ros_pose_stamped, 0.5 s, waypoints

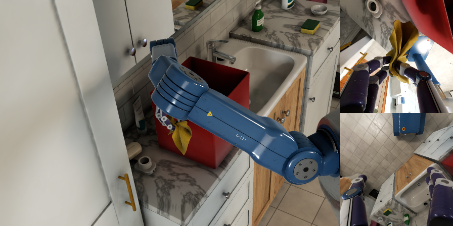R 547 -225 382, 0 0 -100, 0 100 0, 126, tips 0 -75 146, 12 74 147, -12 74 147. L 423 458 267, -24 -1 -97, 5 -100 0, 0, tips 0 4 144, 12 -15 143, -12 -7 149. Camera -574 575 1126, 77 -8 -63, -18 -98 -10
right_pose: {position: {x: 0.5467, y: -0.2248, z: 0.3820}, orientation: {x: 0.000, y: -1.000, z: 0.000, w: 0.001}}
right_gripper: {position: 0.1261}
right_thumb: {thumb_x: 0.0000, thumb_y: -0.0749, thumb_z: 0.1456}
right_index: {index_x: 0.0115, index_y: 0.0736, index_z: 0.1467}
right_middle: {middle_x: -0.0115, middle_y: 0.0736, middle_z: 0.1467}
left_pose: {position: {x: 0.4227, y: 0.4584, z: 0.2670}, orientation: {x: 0.993, y: 0.024, z: -0.119, w: 0.004}}
left_gripper: {position: 0.0000}
left_thumb: {thumb_x: 0.0000, thumb_y: 0.0043, thumb_z: 0.1442}
left_index: {index_x: 0.0115, index_y: -0.0151, index_z: 0.1427}
left_middle: {middle_x: -0.0115, middle_y: -0.0065, middle_z: 0.1486}

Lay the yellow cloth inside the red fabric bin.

right_pose: {position: {x: 0.5470, y: -0.2249, z: 0.3819}, orientation: {x: 0.000, y: -1.000, z: 0.000, w: 0.001}}
left_pose: {position: {x: 0.4755, y: 0.4240, z: 0.3663}, orientation: {x: 0.992, y: 0.028, z: -0.119, w: 0.016}}
left_thumb: {thumb_x: 0.0000, thumb_y: -0.0217, thumb_z: 0.1269}
left_index: {index_x: 0.0115, index_y: -0.0072, index_z: 0.1397}
left_middle: {middle_x: -0.0115, middle_y: 0.0225, middle_z: 0.1324}
